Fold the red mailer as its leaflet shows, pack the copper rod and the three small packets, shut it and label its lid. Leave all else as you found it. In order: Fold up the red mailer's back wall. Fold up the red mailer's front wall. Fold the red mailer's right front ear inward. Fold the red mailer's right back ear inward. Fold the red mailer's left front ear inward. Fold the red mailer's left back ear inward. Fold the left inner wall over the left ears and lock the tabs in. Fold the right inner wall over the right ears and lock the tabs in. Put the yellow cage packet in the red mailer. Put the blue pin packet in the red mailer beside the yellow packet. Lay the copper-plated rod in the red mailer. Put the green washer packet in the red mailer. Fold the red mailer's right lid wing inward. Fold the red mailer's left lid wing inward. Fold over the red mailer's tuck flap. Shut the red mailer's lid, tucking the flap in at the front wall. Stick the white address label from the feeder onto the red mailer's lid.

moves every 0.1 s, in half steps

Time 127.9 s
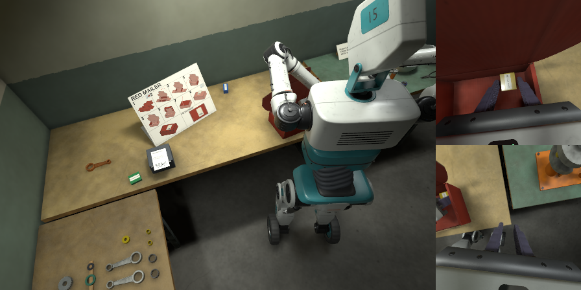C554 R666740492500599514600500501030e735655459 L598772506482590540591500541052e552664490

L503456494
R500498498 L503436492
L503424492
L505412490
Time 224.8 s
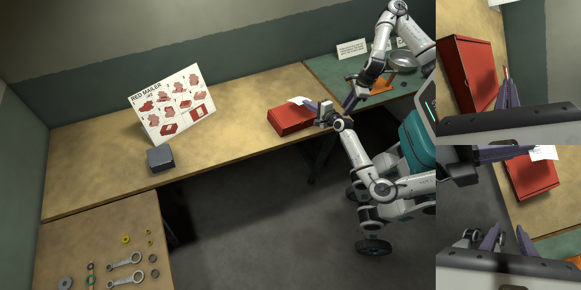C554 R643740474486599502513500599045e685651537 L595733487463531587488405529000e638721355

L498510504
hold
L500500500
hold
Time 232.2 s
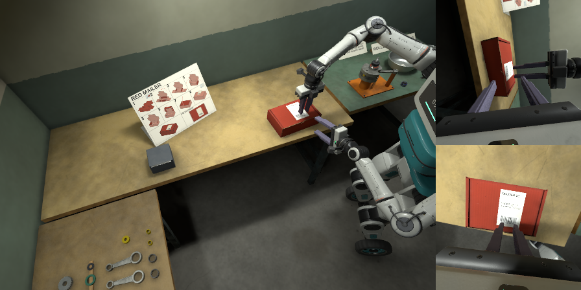C554 R596745483499600500592500539026e660658518 L607746459463531588488405528070e653732328

R505412486500500500540e514454491
R509426480500502498540
R507452484500500498540
R502480492500500500538
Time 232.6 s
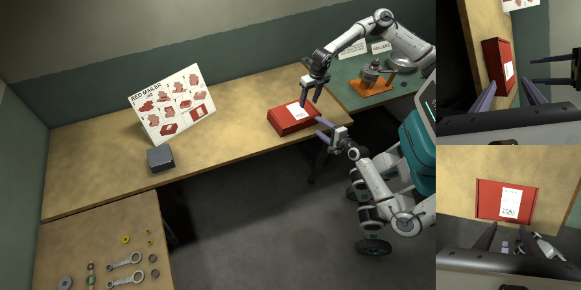C554 R598730480500600500592500538062e662650517 L607746459463531588488405528070e653732328

hold
R500500500
hold
hold
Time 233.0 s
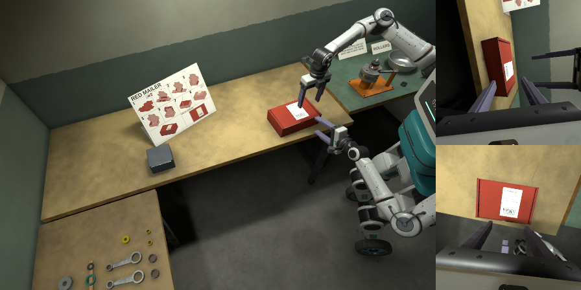C554 R598729479500600500592500538089e662649516 L607746459463531588488405528070e653732328

hold
hold
hold
hold
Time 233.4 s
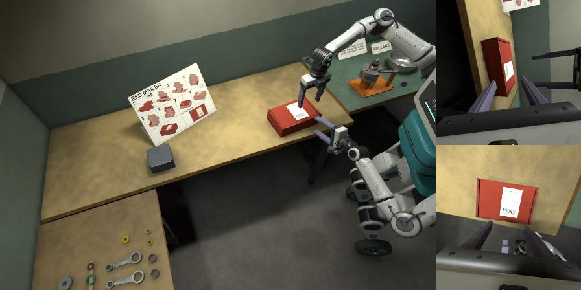C554 R598729479500600500592500538089e662649516 L607746459463531588488405528070e653732328

hold
hold
hold
hold
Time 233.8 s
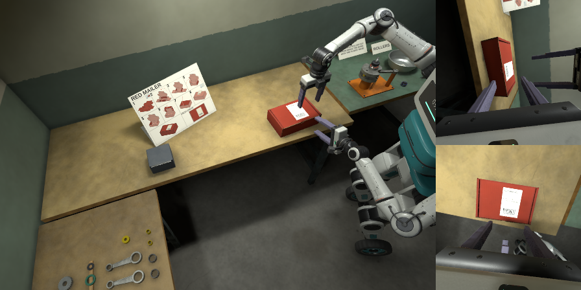C554 R598729479500600500592500538089e662649516 L607746459463531588488405528070e653732328

done
